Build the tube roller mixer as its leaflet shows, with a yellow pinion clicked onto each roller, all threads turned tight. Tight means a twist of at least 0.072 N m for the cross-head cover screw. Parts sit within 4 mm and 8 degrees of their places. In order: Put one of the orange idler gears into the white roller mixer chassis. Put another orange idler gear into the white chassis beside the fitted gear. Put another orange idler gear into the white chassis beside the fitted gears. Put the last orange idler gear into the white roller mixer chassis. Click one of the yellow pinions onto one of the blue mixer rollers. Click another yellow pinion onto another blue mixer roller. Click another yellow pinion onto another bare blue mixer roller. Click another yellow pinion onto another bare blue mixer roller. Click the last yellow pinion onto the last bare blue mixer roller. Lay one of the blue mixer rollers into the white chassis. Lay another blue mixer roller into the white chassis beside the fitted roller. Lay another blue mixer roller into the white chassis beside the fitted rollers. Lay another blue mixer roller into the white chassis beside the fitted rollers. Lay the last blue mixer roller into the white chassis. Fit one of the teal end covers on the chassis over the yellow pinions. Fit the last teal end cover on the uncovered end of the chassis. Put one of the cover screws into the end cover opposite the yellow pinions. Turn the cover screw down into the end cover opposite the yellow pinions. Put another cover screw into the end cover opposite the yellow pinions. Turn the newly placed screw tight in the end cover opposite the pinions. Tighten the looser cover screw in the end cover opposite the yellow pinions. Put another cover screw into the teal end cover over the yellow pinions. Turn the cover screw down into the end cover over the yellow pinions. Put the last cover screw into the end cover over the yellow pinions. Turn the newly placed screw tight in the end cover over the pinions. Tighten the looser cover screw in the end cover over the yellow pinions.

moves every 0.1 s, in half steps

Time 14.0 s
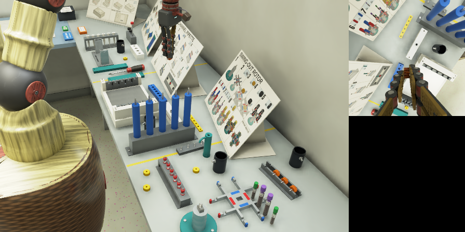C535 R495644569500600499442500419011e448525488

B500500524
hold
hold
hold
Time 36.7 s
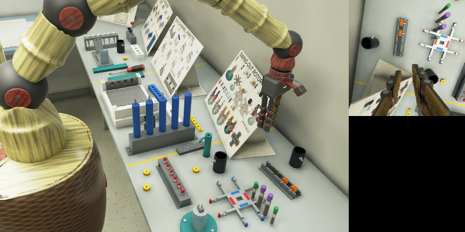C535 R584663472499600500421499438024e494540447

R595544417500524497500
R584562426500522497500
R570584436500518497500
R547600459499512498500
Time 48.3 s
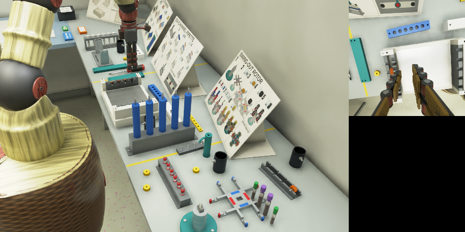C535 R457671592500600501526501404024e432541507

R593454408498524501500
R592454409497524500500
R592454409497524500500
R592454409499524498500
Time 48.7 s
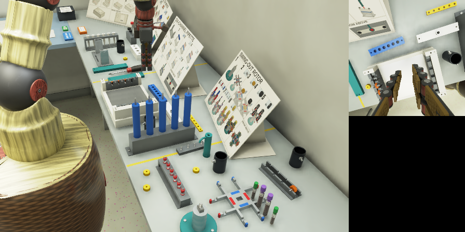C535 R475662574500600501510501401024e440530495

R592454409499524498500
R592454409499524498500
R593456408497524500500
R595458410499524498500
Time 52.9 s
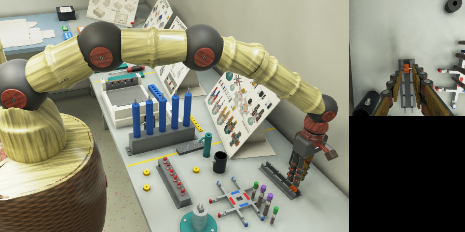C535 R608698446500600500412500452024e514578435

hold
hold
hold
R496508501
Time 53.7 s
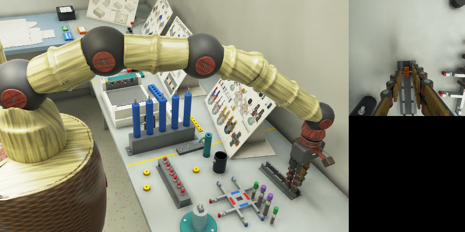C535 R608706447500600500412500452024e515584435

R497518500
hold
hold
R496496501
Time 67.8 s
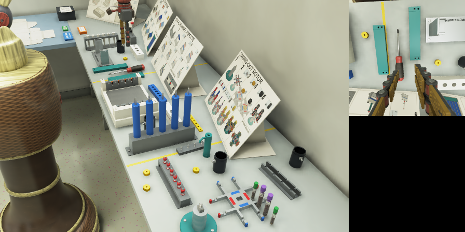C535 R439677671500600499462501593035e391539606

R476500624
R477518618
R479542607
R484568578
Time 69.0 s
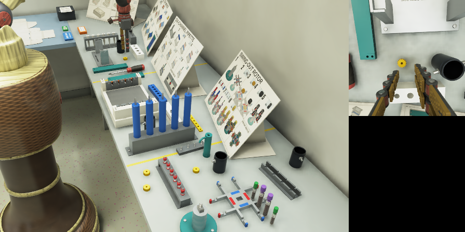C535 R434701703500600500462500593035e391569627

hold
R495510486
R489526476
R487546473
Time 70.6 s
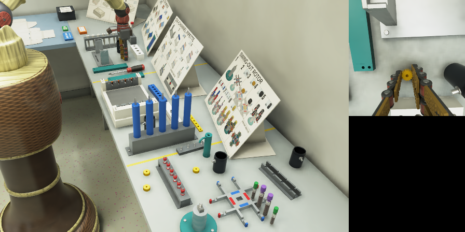C535 R432714698500600500462500593021e392575628

hold
hold
hold
hold
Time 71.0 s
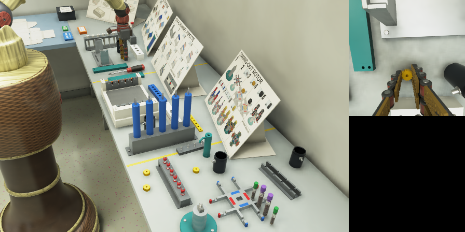C535 R432714698500600500462500593021e392575628

hold
hold
R499478498
R499458498
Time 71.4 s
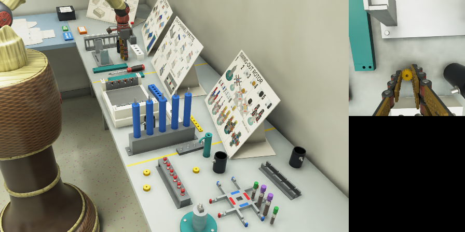C535 R432712698500600500462500593020e392574627

R499428498
R498408494
R499382496
R501370489
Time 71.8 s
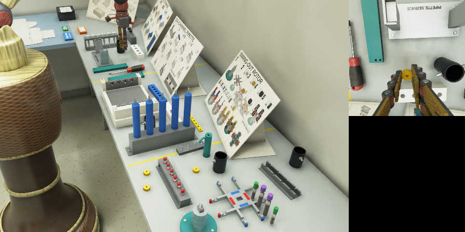C535 R432693698501600501462499593020e390562624

R505374464
R512388433
R519418400
R524444381
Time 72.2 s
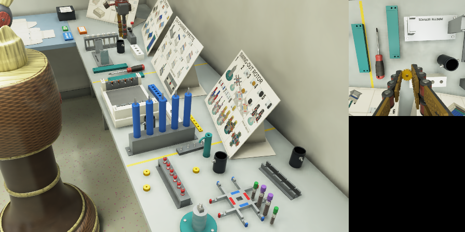C535 R434674684501600501462499593020e388543613

R525468368
R525476368
R523478366
R523478366
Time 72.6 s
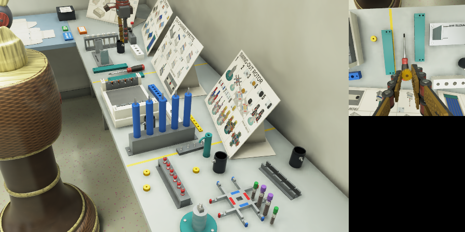C535 R439669658500600501462499593020e389530598

R525476365
R525478365
R526478367
R526478367
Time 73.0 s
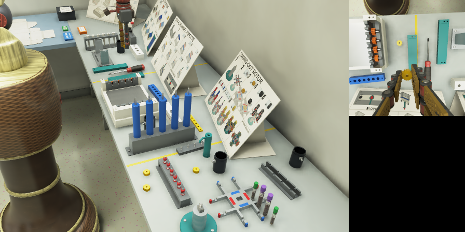C535 R444665632500600501462499593020e389521583

R525478365
R525478365
R523478366
R526478367
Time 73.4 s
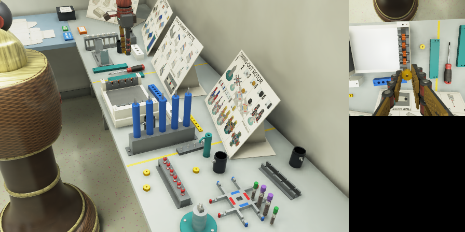C535 R449661606500600501462499593020e388515568

R526478367
R525478365
R525478365
R525478365
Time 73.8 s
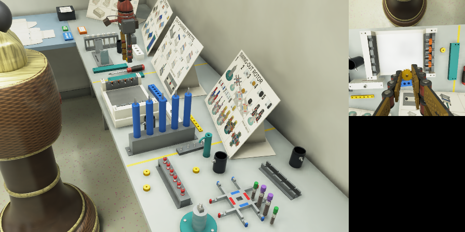C535 R454657579500600501462499593020e387511555

R526478367
R526476367
R528476365
R527478364
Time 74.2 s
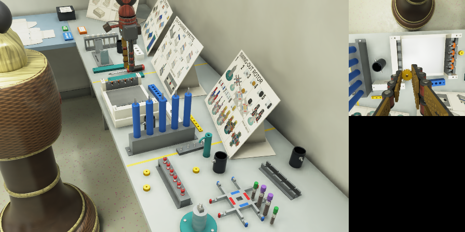C535 R459653553500600501462499593020e386509544

R525480365
R526478367
R526478367
R526478367
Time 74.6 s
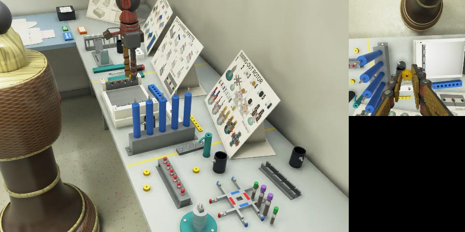C535 R464649527500600501462499593020e387508534

R524480373
R522480385
R519482403
R514484423
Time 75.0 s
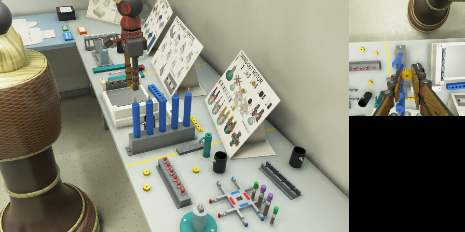C535 R468646505500600501462499593020e389509525

R508490448
R504492469
R502494486498500501500
hold
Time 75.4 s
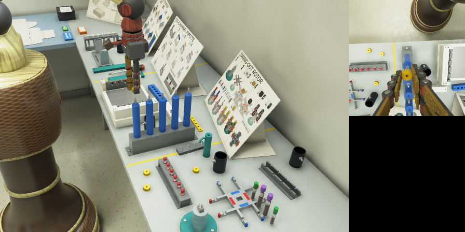C535 R469645499500600500462500593020e390510522

hold
hold
hold
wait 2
R495496504
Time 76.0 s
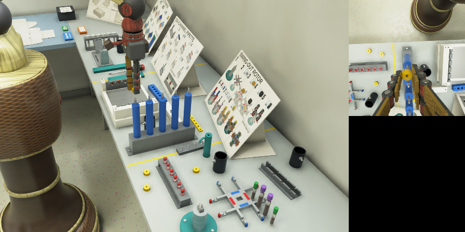C535 R470645499500600500462500593020e391510522

hold
hold
hold
R497508502
R497520502
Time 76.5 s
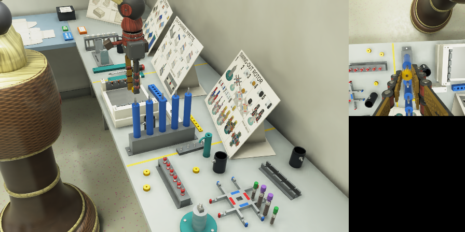C535 R469645499500600500462500593020e391510522

R497528502
R496526501
R496522501
R494518502
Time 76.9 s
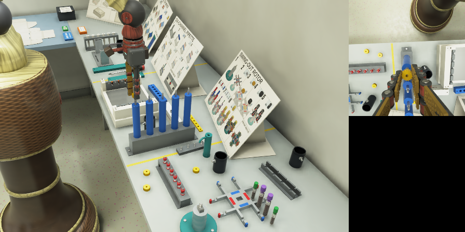C535 R469652500499600500462500593020e394513521

R497514502
R497516502
R496518501
R496520501
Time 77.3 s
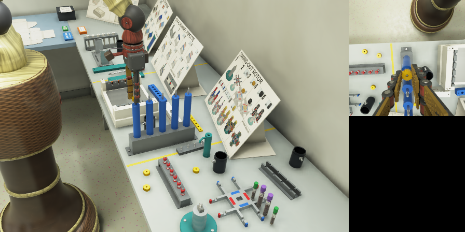C535 R469655500500600500462500593020e395514521

R494522502
R492526503500500500500
R492528503
R491526502
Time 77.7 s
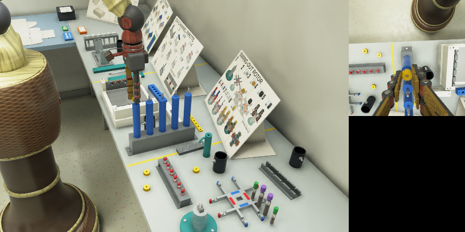C535 R469655500501600500462501593020e396514521

R493520500
R493512500
R493506500
R493500500500500500512
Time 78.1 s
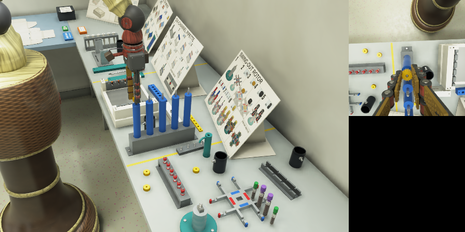C535 R470655500500600500462500593020e396514521

hold
hold
hold
hold
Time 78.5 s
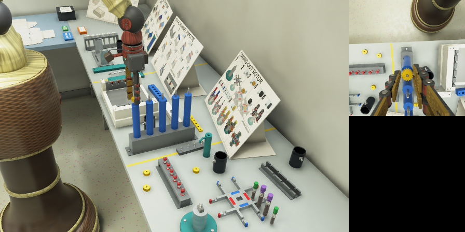C535 R469656500500600500462500593032e395514521

R498494501
hold
hold
hold
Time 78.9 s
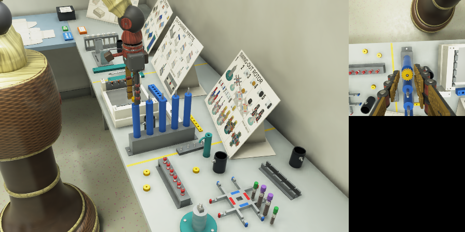C535 R469656500500600500462500593032e395514521

hold
R497480500
R499464496500500500503
R508452474500504500500
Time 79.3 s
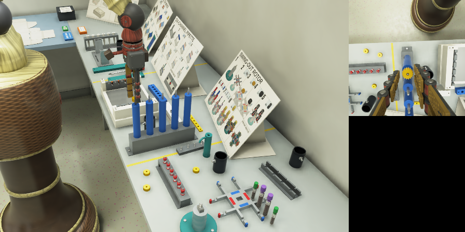C535 R469653499501600500462500593032e394513521

R514458449500508500500
R527478417500514500500
R533510399501520502500
R533548402501522502500
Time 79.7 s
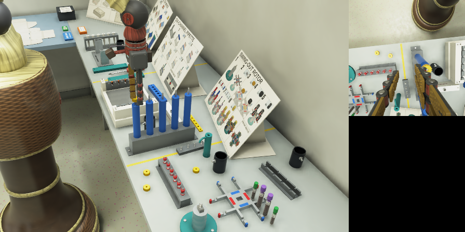C535 R474649485500600500470500596035e397515515

R528578415500520500500
R520600434497518500500
R514608449496516498500
R509614466496512498500
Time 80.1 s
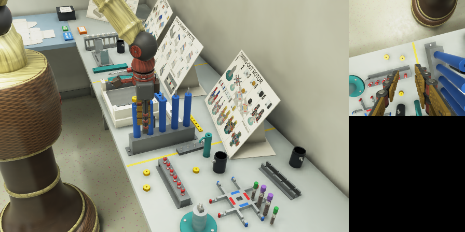C535 R480667470499600501483499599035e409528504

R506616475498508497500
R502612486499504498500
R499604496
R497586502
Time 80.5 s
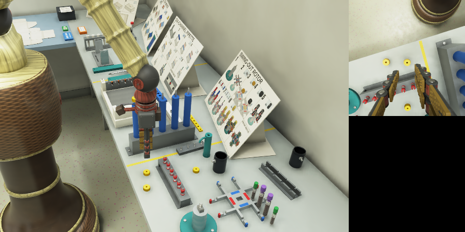C535 R481690466499600501487499599035e418543498

R496566505
R498542504
R497524502
R496510501
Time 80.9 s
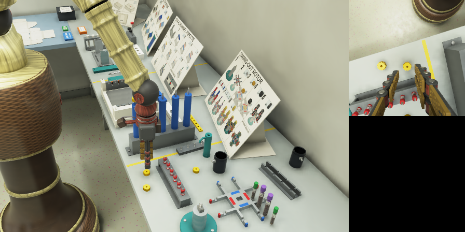C535 R481701466499600500487500599035e421550496

hold
R498496501
hold
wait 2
R497514502
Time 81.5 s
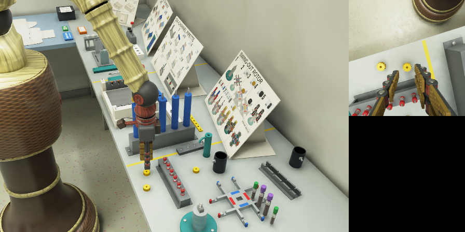C535 R481701466500600500487500599035e421550496

R495532504
R492550503
R496550501
R496540501
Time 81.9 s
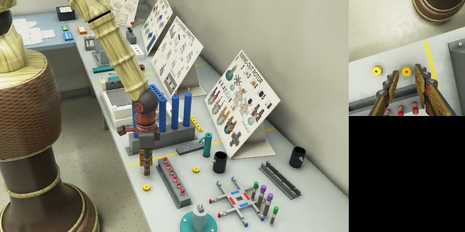C535 R480710466499600500487500599035e424556495

R498524501
R498508501
R497500502
hold
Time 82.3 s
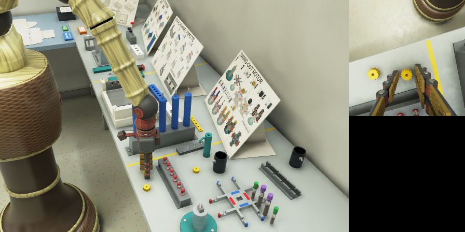C535 R480714467500600500487500599035e425559494

R498496501500500500464
hold
hold
hold
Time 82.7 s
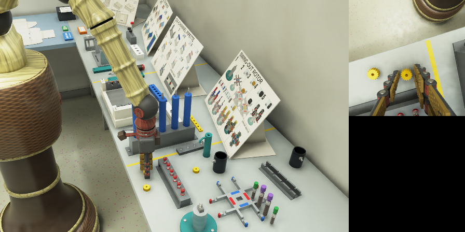C535 R480714467500600500487500599030e425559494

hold
hold
hold
hold
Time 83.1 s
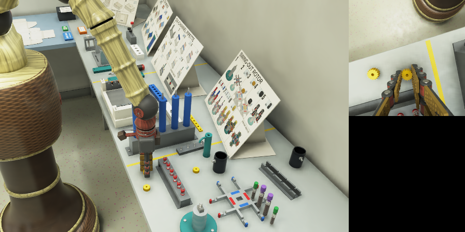C535 R480714467500600500487500599021e425559494

hold
hold
hold
hold
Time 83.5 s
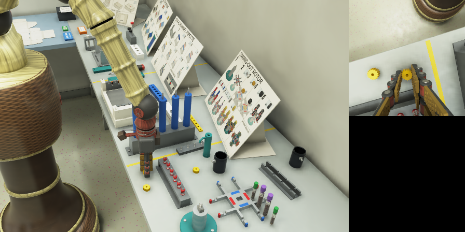C535 R480714467500600500487500599020e425559494

R497480500
R497460500
R498430501
R497408502
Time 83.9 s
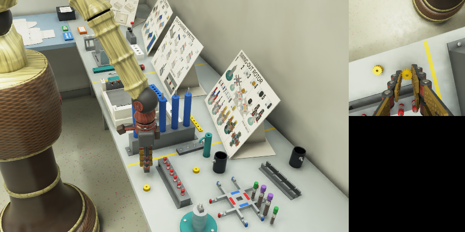C535 R480705467500600500487500599020e423554495

R497384502
R496370505
R500362513
R499364526
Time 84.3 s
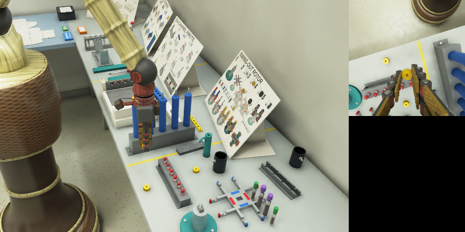C535 R480680468500600500487500599020e414538500

R499370541
R500376556
R500384573
R500396586500502500500
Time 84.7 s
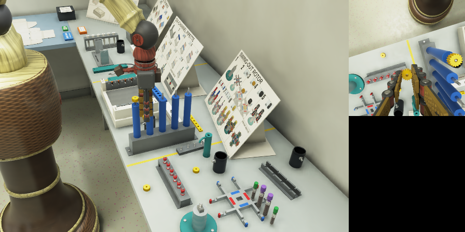C535 R481656480500600499487501599020e405523510

R499418597
R498442602
R499468594
R501486577
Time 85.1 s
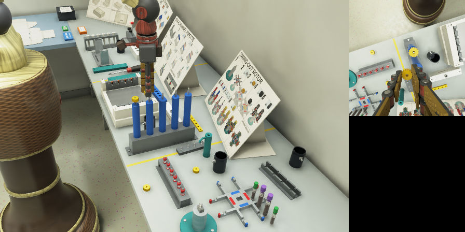C535 R481647499500600499488501599020e399515520

R500498553
R497498532
R497496515
hold
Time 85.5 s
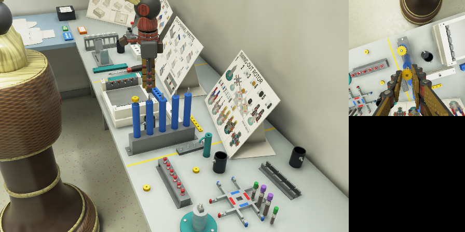C535 R481647504500600500488500599020e399514523

hold
R497498502
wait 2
R497510502501500502500
R498522501
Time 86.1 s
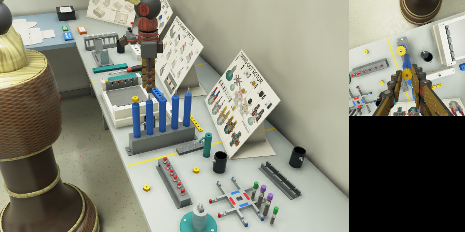C535 R481647505500600500488500599020e399515523

R498528501
R500522500
R497518502
R495518504
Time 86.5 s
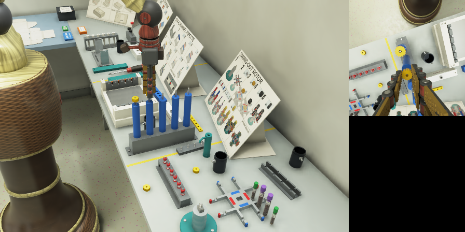C535 R481653504499600500488499599020e402517523

R497520502
R496522501
R494522502
R492528503
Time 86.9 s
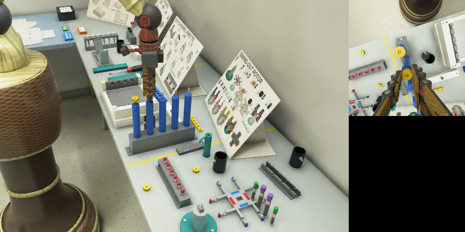C535 R481655505500600500488500599020e403518522

hold
hold
R494520502
R496512501
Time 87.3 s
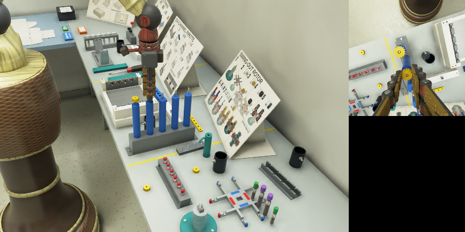C535 R481655505500600500488500599020e404519522

R496504501
R496500501501500502512
hold
hold
